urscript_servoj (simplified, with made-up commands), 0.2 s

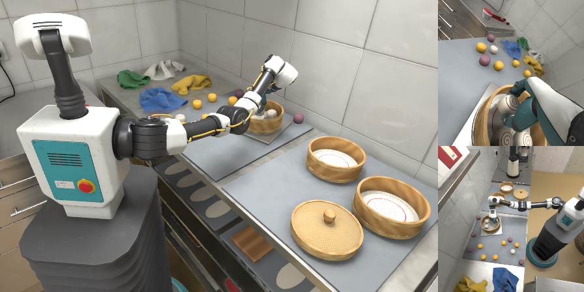R joints 69 41 47 61 -108 -68, 546 -495 134, 5 7 -100, 56 82 9, 36, tips 15 21 124, 24 72 125, 7 72 125, -10 42 58, -22 41 53. Torso joints 378. Base. Camera -636 -420 759, 81 6 -58, 8 -100 1
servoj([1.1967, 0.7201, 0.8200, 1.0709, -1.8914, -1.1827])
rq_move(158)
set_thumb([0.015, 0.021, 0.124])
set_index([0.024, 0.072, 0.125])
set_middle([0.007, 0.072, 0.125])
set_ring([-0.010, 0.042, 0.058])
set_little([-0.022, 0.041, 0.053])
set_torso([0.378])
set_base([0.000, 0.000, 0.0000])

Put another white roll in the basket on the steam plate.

servoj([1.1447, 0.7201, 0.8095, 1.0850, -1.8459, -1.2165])
rq_move(197)
set_thumb([0.015, 0.026, 0.123])
set_index([0.024, 0.070, 0.125])
set_middle([0.006, 0.070, 0.124])
set_ring([-0.011, 0.042, 0.058])
set_little([-0.021, 0.040, 0.054])
set_base([0.000, 0.000, -0.0002])
